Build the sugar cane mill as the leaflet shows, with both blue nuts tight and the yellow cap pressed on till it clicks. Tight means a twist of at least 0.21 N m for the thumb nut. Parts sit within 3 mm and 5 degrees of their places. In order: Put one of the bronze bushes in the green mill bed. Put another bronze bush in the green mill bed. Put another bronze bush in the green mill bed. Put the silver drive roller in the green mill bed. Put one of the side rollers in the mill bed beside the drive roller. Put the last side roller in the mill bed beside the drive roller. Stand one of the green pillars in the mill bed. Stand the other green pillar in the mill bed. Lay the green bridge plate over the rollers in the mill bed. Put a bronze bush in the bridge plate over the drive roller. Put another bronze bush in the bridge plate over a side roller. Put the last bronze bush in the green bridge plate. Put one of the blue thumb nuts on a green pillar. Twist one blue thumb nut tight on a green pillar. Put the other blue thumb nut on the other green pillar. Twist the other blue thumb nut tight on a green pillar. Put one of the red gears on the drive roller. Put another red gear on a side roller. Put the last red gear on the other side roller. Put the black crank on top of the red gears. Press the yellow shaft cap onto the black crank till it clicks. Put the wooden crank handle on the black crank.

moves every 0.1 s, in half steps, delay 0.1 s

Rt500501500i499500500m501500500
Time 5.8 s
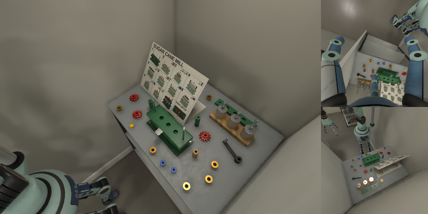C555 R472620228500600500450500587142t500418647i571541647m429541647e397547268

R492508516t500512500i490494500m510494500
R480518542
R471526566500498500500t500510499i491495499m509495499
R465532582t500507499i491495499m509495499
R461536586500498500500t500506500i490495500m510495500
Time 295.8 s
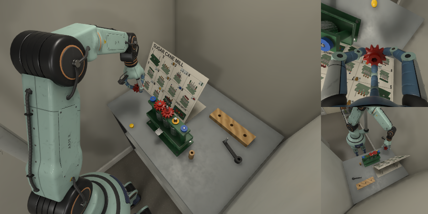C555 R465653393501600498450502587045t500470646i526516645m473515646e444551320

R567454431500494498500
R565454431498494498500
R565456429498494500500
R565456429498494500500
R565458429498494498500
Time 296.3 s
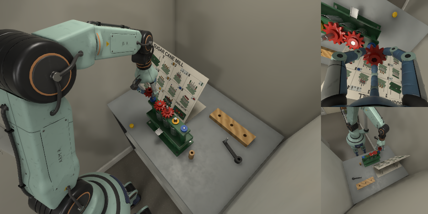C555 R483641373502600498446502584045t500470646i526516645m473515646e447542304

R565458427498494498500
R563458425
R561462427500496498500
R555478429500494498500i485490494m515490493
R547500438498494500500
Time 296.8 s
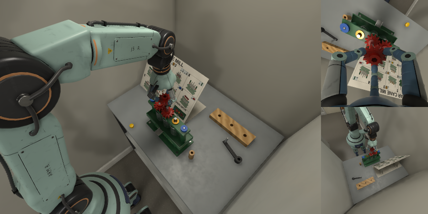C555 R500630353502600499442502581045t500470646i526516645m473515646e447538292

R536536454498496500500
R524566470498496498500
R512570486
R504558496500498498500
R500532500
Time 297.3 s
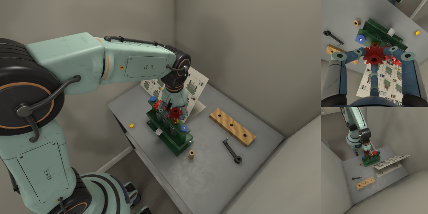C555 R509641342502600498438503579045t500469646i527515645m474515645e451539291

hold
R498500500500500500500
hold
hold
R500502502
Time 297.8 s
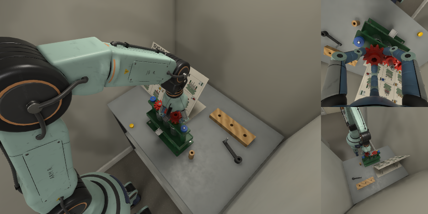C555 R508645342503600498438503578045t500469646i527515645m474515645e452540292

R500506502498500502500
R498510502
R498510502
R500508502
R500508500
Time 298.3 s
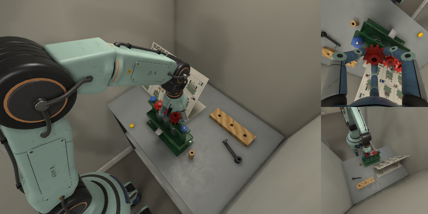C555 R508647343502600497438503578045t500469646i527515645m474515645e453540293

R500510500m514490494
R500510500
R500508500
R500508500
R500510500
